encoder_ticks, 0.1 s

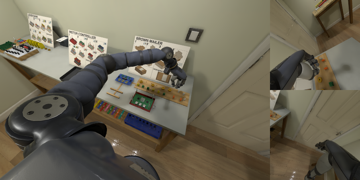R joints -8 65 54 127 79 -105 16, 357 -452 331, 0 0 -100, 100 0 0, 96, tips 15 -12 123, 21 106 124, 4 106 125, -13 107 122, -28 104 102. L joints 71 36 -74 77 93 -59 -34, 615 118 134, 1 0 -100, -38 93 0, 3, tips 16 -38 124, 24 -57 125, 7 -55 125, -10 -42 56, -22 -42 51. Torso joints 735. Base. Head 38 50. Camera 110 48 622, 50 40 -77, 62 -78 0
1955,2783,2661,3490,2948,854,2229,96,15,-12,123,21,106,124,4,106,125,-13,107,122,-28,104,102,2853,2453,1210,2928,3105,1379,1663,3,16,-38,124,24,-57,125,7,-55,125,-10,-42,56,-22,-42,51,735,0,0,2048,2485,2622

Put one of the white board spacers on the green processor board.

1954,2781,2661,3492,2946,854,2228,96,15,-12,123,21,106,124,4,106,125,-13,107,122,-28,104,102,2830,2539,1226,2984,3170,1350,1561,0,16,-48,120,23,-51,123,6,-50,123,-10,-42,57,-21,-41,52,736,0,0,2048,2483,2622
